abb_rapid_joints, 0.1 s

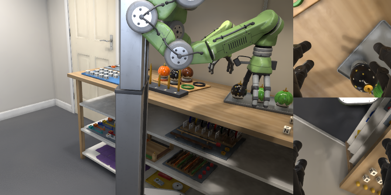R joints -6 -59 94 82 109 160 25, 350 -169 206, 0 0 -100, 0 100 0, 126, tips 18 -74 147, 18 74 147, -18 74 147, -18 -74 147. L joints 42 -27 69 75 113 150 -90, 341 460 161, -1 11 -99, 96 26 2, 102, tips 18 59 147, 18 -59 147, -18 -59 147, -18 58 147. Torso joints 788. Base. Camera 50 -1043 478, -10 94 -33, 99 12 4
T_ROB_R: MoveAbsJ [-6.0,-59.0,94.2,81.9,109.2,160.2,25.2], vmax, fine, tool0;
T_ROB_R: g_MoveTo 126.1;
T_ROB_R: Set_thumb [18.4,-73.8,146.7];
T_ROB_R: Set_index [18.4,73.6,146.7];
T_ROB_R: Set_middle [-18.4,73.6,146.7];
T_ROB_R: Set_ring [-18.4,-73.6,146.7];
T_ROB_L: MoveAbsJ [42.0,-26.7,69.3,74.6,113.3,149.6,-90.4], vmax, fine, tool0;
T_ROB_L: g_MoveTo 101.9;
T_ROB_L: Set_thumb [18.4,59.2,147.2];
T_ROB_L: Set_index [18.4,-58.8,146.9];
T_ROB_L: Set_middle [-18.4,-58.9,146.9];
T_ROB_L: Set_ring [-18.4,58.5,146.9];
Set_torso [788.1];
Set_base [0.0,0.0,0.0];

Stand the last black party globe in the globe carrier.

T_ROB_R: MoveAbsJ [-6.0,-58.5,93.2,82.2,109.6,159.9,25.5], vmax, fine, tool0;
T_ROB_L: MoveAbsJ [34.4,-23.5,68.7,70.8,113.7,151.4,-80.5], vmax, fine, tool0;
T_ROB_L: g_MoveTo 101.8;
T_ROB_L: Set_thumb [18.4,59.3,147.2];
T_ROB_L: Set_index [18.4,-58.6,146.8];
T_ROB_L: Set_middle [-18.4,-59.2,146.9];
T_ROB_L: Set_ring [-18.4,58.9,146.8];
Set_torso [791.1];
